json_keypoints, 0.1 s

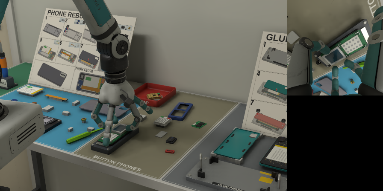R 430 -176 29, 0 0 -100, 20 98 0, 49, tips 0 -32 134, 112 -36 130, 19 26 134, -19 26 133, -112 -37 129. Base. Camera -682 -700 644, 86 34 -39, 35 -93 -4
{"arm": {"points": [429.9, -175.4, 148.9, 423.5, -209.3, 29.0, 437.2, -141.9, 28.9], "thumb": [0.0, -32.3, 133.6], "index": [112.4, -36.3, 129.5], "middle": [18.9, 26.2, 133.5], "ring": [-18.9, 26.4, 133.5], "little": [-112.3, -36.6, 129.4]}, "base": [0.0, 0.0, 0.000]}

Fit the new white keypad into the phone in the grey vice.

{"arm": {"points": [435.0, -181.7, 168.2, 422.7, -219.7, 48.2, 447.9, -144.0, 48.2], "thumb": [0.0, -38.3, 140.6], "index": [112.4, -36.2, 129.9], "middle": [22.9, 32.2, 141.5], "ring": [-22.9, 32.4, 141.5], "little": [-112.5, -36.8, 129.2]}, "base": [0.1, -0.1, 0.000]}
